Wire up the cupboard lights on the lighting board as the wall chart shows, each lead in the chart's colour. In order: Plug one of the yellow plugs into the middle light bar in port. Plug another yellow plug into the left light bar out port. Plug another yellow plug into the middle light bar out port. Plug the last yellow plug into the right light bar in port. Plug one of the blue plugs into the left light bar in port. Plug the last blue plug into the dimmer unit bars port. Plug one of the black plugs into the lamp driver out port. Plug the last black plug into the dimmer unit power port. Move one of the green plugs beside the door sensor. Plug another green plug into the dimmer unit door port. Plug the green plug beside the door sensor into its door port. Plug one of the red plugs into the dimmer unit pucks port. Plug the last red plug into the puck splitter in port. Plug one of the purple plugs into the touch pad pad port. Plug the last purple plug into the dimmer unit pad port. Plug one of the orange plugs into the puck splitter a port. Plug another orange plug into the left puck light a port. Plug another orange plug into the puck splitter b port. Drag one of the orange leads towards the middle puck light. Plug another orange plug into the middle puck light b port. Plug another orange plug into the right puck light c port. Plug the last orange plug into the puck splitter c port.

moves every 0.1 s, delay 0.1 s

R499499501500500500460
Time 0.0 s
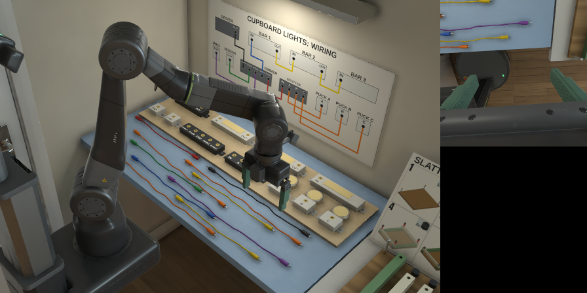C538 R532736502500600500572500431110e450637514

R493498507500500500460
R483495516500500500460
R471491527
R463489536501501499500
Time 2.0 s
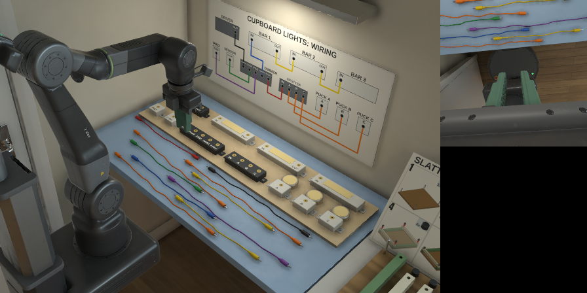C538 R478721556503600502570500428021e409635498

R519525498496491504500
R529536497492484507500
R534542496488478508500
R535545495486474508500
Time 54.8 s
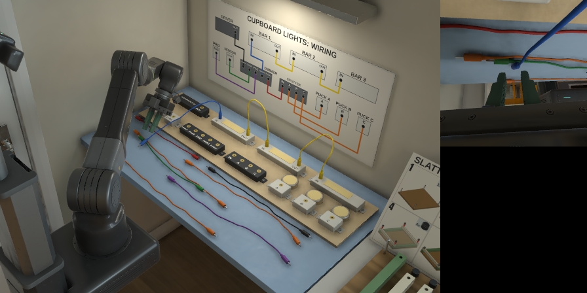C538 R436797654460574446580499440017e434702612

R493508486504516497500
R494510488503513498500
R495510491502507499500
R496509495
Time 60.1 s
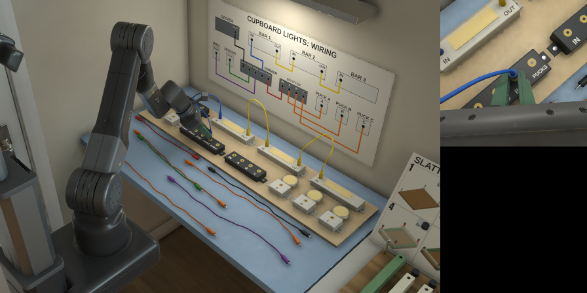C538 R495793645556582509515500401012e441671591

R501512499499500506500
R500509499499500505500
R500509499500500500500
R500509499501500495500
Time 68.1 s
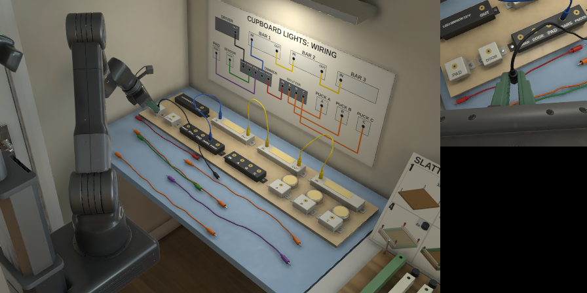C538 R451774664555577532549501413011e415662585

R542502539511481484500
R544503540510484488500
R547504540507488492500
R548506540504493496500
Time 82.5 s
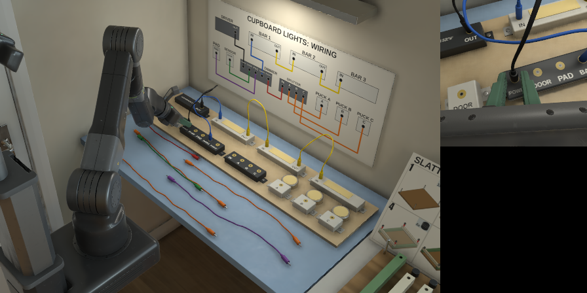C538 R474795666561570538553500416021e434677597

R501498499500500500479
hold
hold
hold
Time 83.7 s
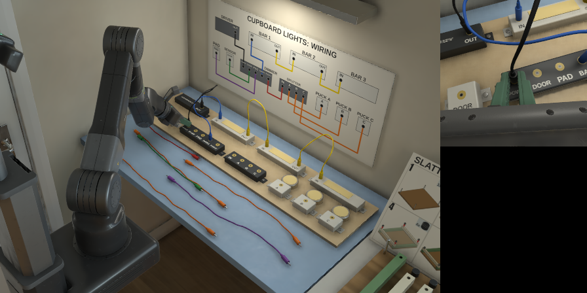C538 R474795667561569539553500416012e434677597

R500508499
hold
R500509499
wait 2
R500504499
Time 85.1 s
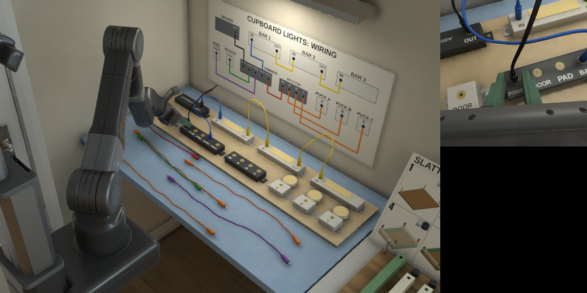C538 R474795666561570538553500415024e434677597

R481479487499500501500
R470481481497503504500
R465489477495507508500
R471496481494512512500
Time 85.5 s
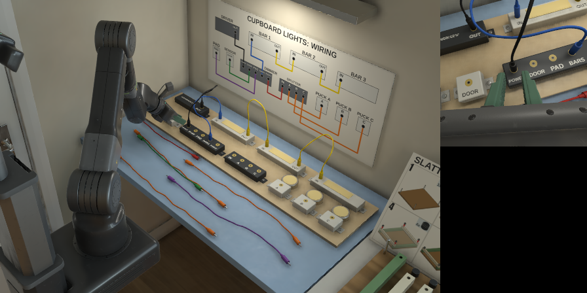C538 R467789662559572536552500414024e428670592

R479500486492515516500
R483503489491517520500
R482504490492519524500
R481504491494521526500
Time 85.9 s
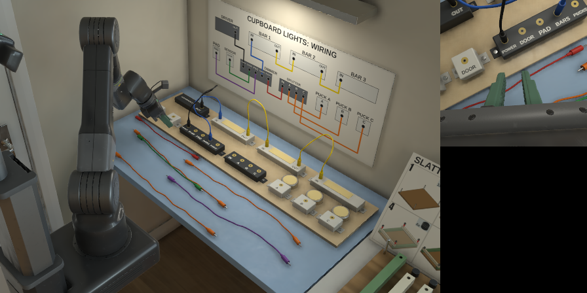C538 R457788655547587517533500406024e419666589

R482503492495521527500
R483503492497521527497
R484503493499521528500
R485502494501521528500
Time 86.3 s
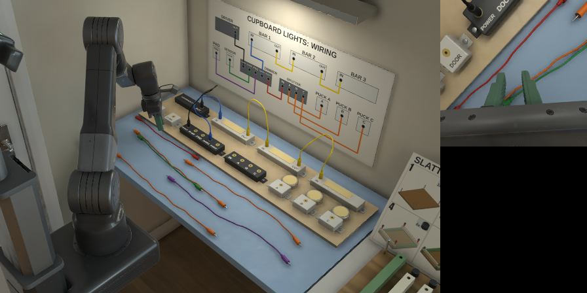C538 R449790652513599501503501400024e423666589

R486502494504521527500
R485502493506521527500
R485502493508521527500
R486503492510521526500
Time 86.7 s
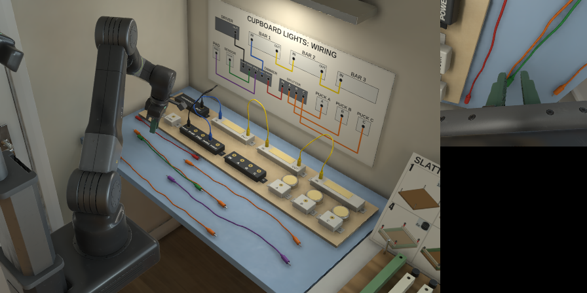C538 R442791650474596508472500404021e433665587

R486504492512521525500
R485504492513521524500
R484504491515520522500
R484504491515518519500
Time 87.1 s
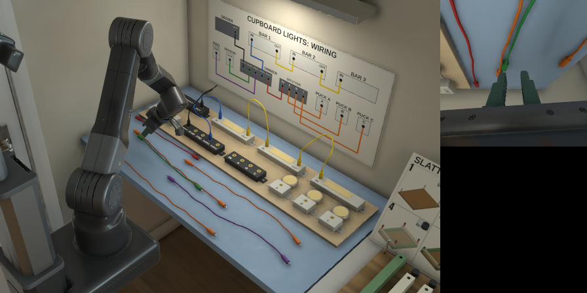C538 R435793647448578535444500417021e443665585

R485504492513515515500
R490503494509511510500
R496501496
hold
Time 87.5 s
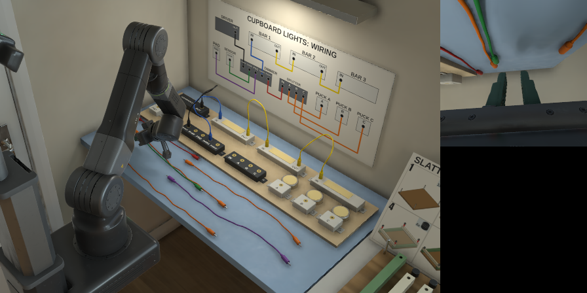C538 R429795644444557560427500432021e452670586

hold
hold
R502502509500501500497
R503505519500502499500
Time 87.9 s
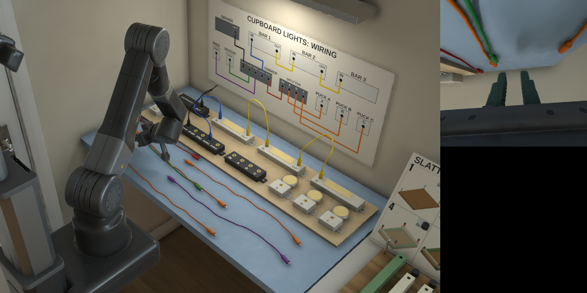C538 R429795644444556561426499432021e452670586

R503509524499502499500
R502510524499502499500
R499513518
R497514511
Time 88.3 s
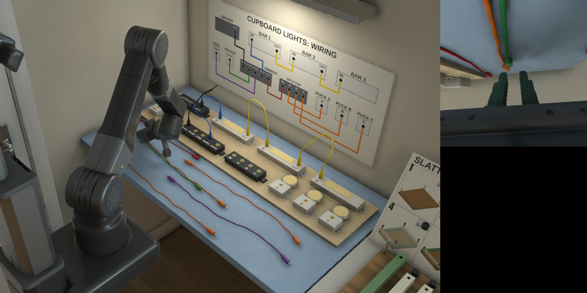C538 R430799654446558561425500434018e451674591

R496513506
R496509503
R498504501
R500501500
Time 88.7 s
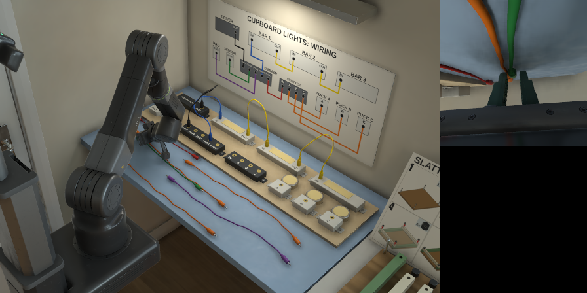C538 R428804657446558562424500434018e451680595

hold
R500500499500500500482
hold
hold
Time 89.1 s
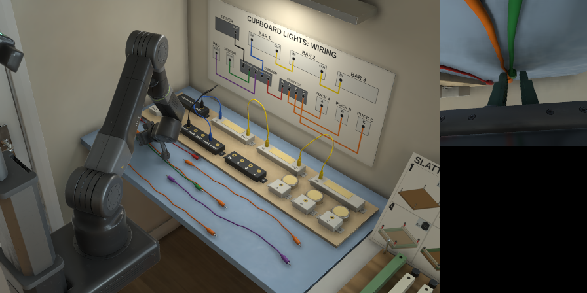C538 R428804657446558562425500434017e451680595

hold
R500500499
hold
hold
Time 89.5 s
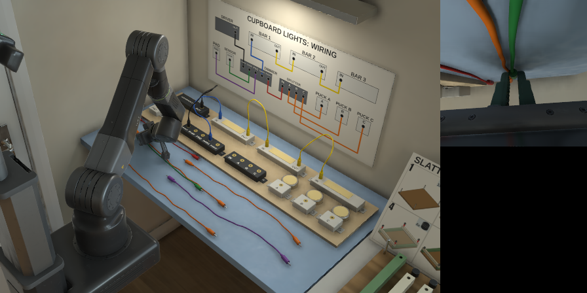C538 R429804657446558562424500434012e451680595

hold
R502490500498498498500
R504480501495496495500
R505474502490491490500
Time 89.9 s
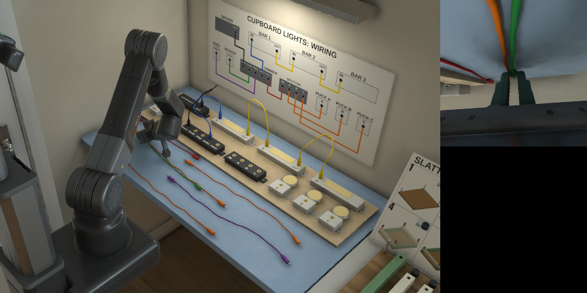C538 R429802658446560559426500433012e450679595

R506474503486487485500
R511475507484484480500
R515478509483482477500
R516482509484482475500
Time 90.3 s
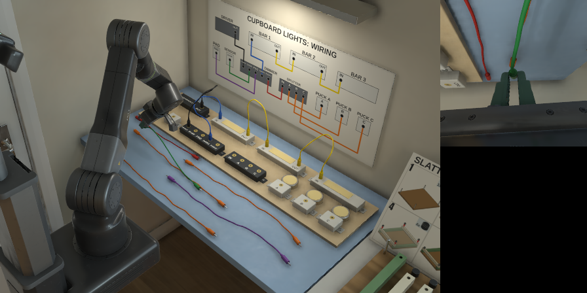C538 R433791660453581534441500419012e439668589

R517485510485482473500
R516488510487482472500
R515491510489481472500
R514493509491481471500
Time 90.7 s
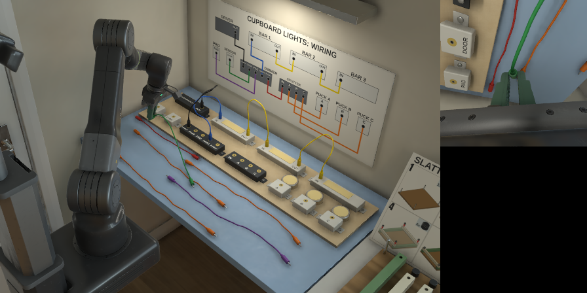C538 R440786665484598506465500406012e429669591

R514495509493481471500
R514496510495481470500
R515497512497481470500
R516499514500481470500
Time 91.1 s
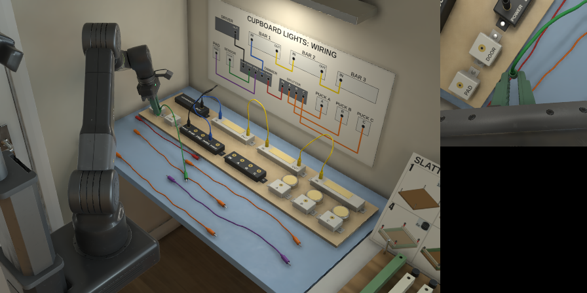C538 R447783671531595499496500400012e417675597

R517501516501482473500
R521505520501488482500
R525510523501494491500
R520515518
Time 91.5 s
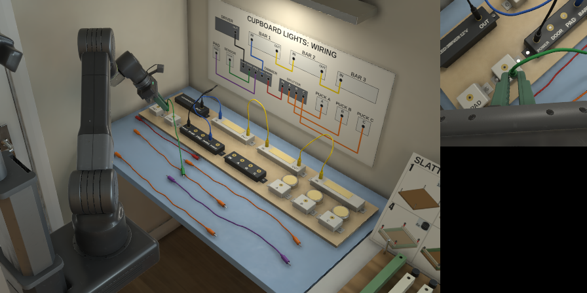C538 R456786680555583508514500401012e415682602

R511516509
R504509503
hold
R500499498
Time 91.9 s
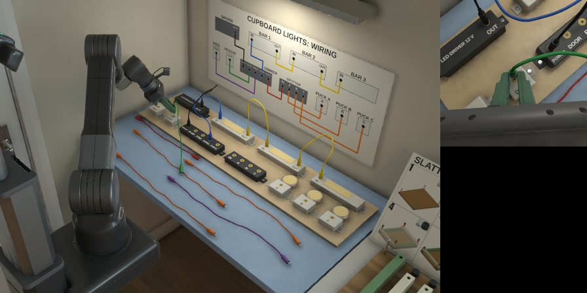C538 R459790683556583508515500401012e417687605

hold
hold
R500500499500500501500
R500502499500500502500
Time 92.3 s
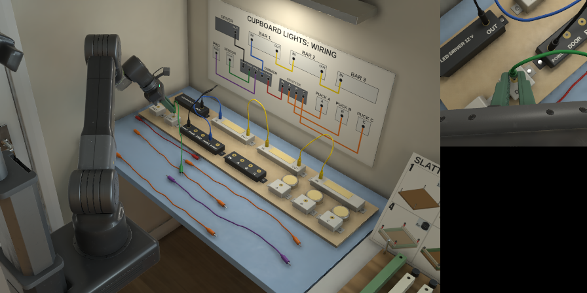C538 R459790683556583508515500401012e417687605

R500503498
R500503498
R500503499
R500504499
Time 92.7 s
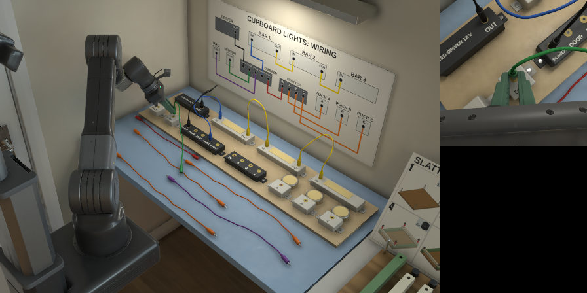C538 R459792682554583508515500401012e417687605

R500507499
R500510499
R500513499
R500516498
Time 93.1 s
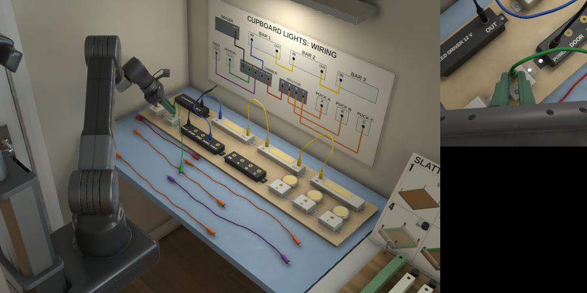C538 R459792683556583509515501401012e417688606

R501516498
R501516499
R501514499
hold
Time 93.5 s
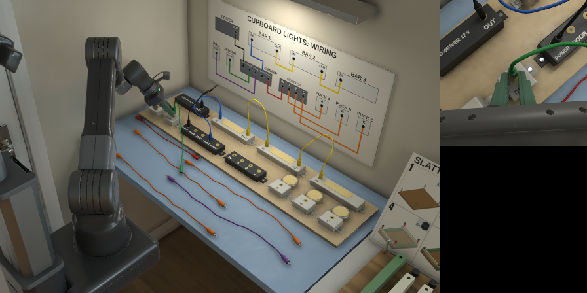C538 R459795683556583509515500401013e417690607

hold
hold
hold
hold
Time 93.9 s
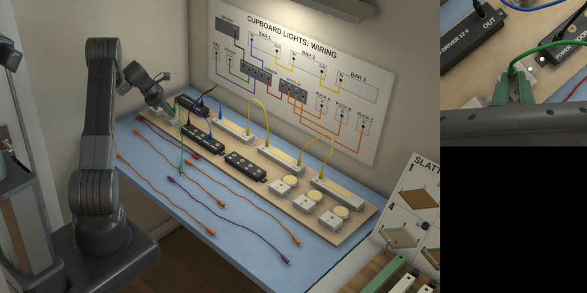C538 R459795683556583508515500401012e417690607

hold
hold
R500507498
R500502499500500501500
R500498499500500500500
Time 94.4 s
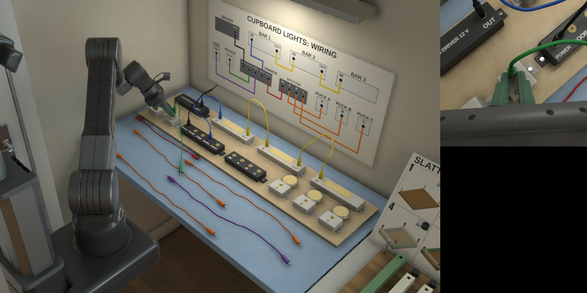C538 R459795683556583509515500401012e417690607

R500496499
R501495499500500501500
R504495499500500505500
R506496499499500508500
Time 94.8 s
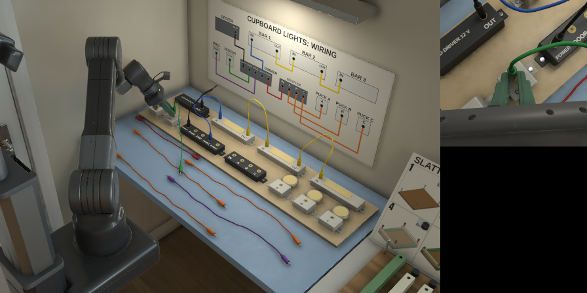C538 R459794683555583508515500401012e417689606

R505498499499500506500
R501500499499500503500
R499502498
R500503498
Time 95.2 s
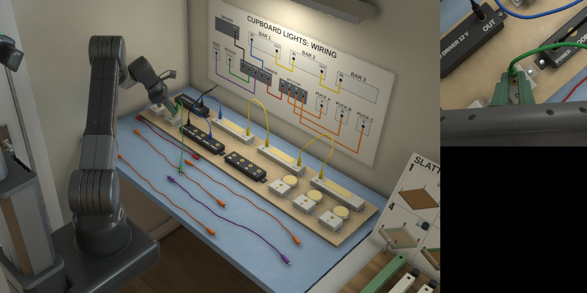C538 R460794683548587507515500401012e420688606

R500504499
R500505499
R500509499500500503500
R500515499500500506500
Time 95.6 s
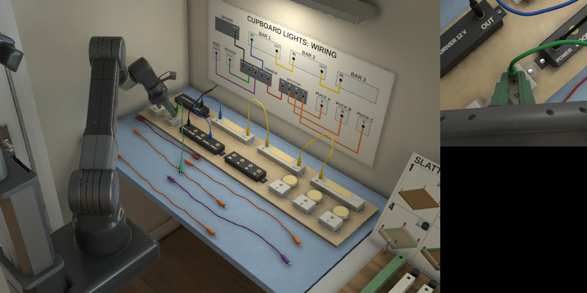C538 R460795683548587507515500401012e420689607

R500518499499500507500
R499517498
R499513498500500501500
R499513498501500496500
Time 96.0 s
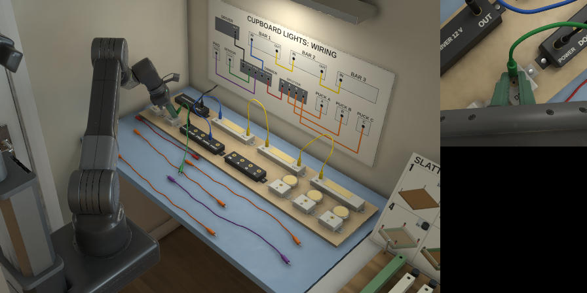C538 R461797683543590506514500401012e421690607

R499513499501500492500
R499513499501500492500
R499513499500500499500
R499514499499500507500
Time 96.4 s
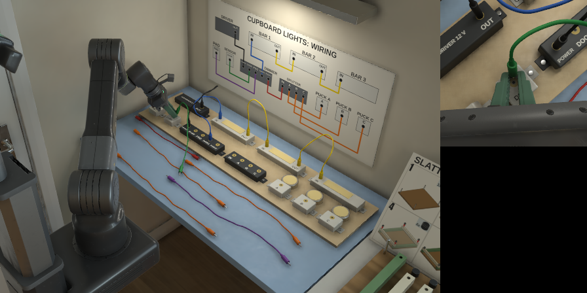C538 R461797683554584508514500401012e418692608

R499514499499500508500
hold
hold
hold
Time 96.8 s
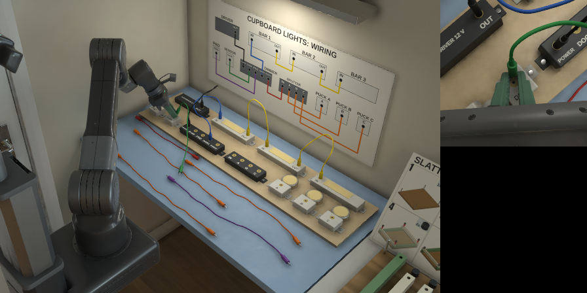C538 R461797683549587507515500401012e420691607

R500507499500500501500
R500501499500500500510
R500500499500500500509
hold
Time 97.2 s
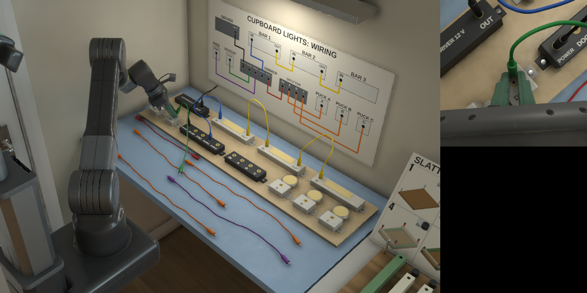C538 R461797683550586507515500401012e419691607

R500500498
R500499499
R498496498
R495493498
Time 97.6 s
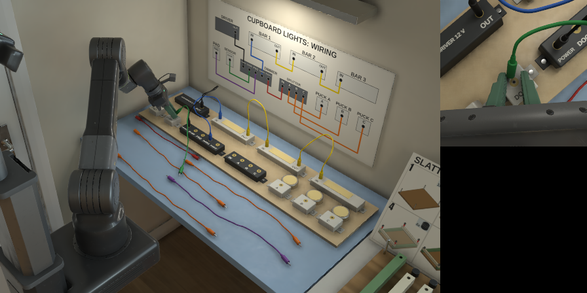C538 R461797683550587507515500401021e419690607

R493491498
R494491498
hold
R499498499
